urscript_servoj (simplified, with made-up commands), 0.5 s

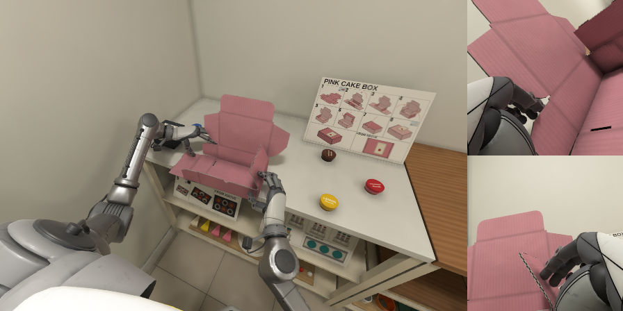R joints 5 9 -55 106 -76 -33 121, 493 123 947, 60 72 -35, 70 -25 67, 59, tips 13 15 134, 24 91 135, 7 90 135, -11 86 131. L joints 17 35 20 94 87 -81 -49, 623 403 907, 28 -42 -86, -55 67 -50, 104, tips 9 10 132, 25 -112 135, 7 -113 136, -11 -113 131. Torso joints 729. Base. Head 25 43. Camera 125 35 1433, 66 30 -68, 42 -91 0
right: servoj([0.0923, 0.1515, -0.9524, 1.8439, -1.3257, -0.5697, 2.1104])
right: rq_move(110)
right: set_thumb([0.013, 0.015, 0.134])
right: set_index([0.024, 0.091, 0.135])
right: set_middle([0.007, 0.090, 0.135])
right: set_ring([-0.011, 0.086, 0.131])
left: servoj([0.2882, 0.6100, 0.3470, 1.6445, 1.5196, -1.4085, -0.8566])
left: rq_move(0)
left: set_thumb([0.009, 0.010, 0.132])
left: set_index([0.025, -0.112, 0.135])
left: set_middle([0.007, -0.113, 0.136])
left: set_ring([-0.011, -0.113, 0.131])
set_torso([0.729])
set_base([0.000, 0.000, 0.0000])
set_head([0.4282, 0.7542])

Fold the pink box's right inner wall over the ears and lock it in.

right: servoj([0.1432, 0.1950, -0.9497, 1.8353, -1.2768, -0.4997, 2.0938])
right: rq_move(85)
right: set_thumb([0.012, 0.009, 0.134])
right: set_index([0.025, 0.093, 0.135])
right: set_middle([0.007, 0.094, 0.135])
right: set_ring([-0.011, 0.094, 0.131])
left: servoj([0.2882, 0.5874, 0.3599, 1.6063, 1.5495, -1.4004, -0.9119])
left: rq_move(1)
left: set_thumb([0.010, 0.007, 0.133])
left: set_index([0.025, -0.115, 0.134])
left: set_middle([0.007, -0.112, 0.135])
set_base([0.000, 0.000, -0.0001])
set_head([0.4260, 0.7545])
